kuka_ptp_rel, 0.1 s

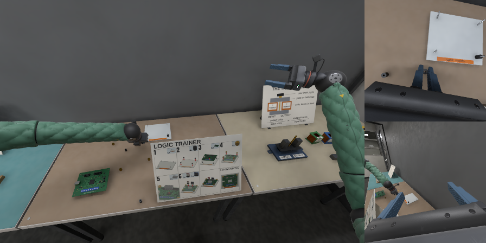R joints 26 42 1 105 -71 63 -57, 792 -368 478, 46 89 -7, 87 -43 23, 110. L joints 73 55 -105 111 -139 59 79, 736 282 46, 44 2 -90, 6 -100 0, 12. Torso joints 802. Base. Camera 145 4 767, 74 3 -67, 4 -100 0

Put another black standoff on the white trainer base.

L: PTP_REL {A1 0.70, A2 -0.92, A3 0.03, A4 -1.23, A5 1.23, A6 -0.24, A7 -1.01}
L: GRIP(0.3)
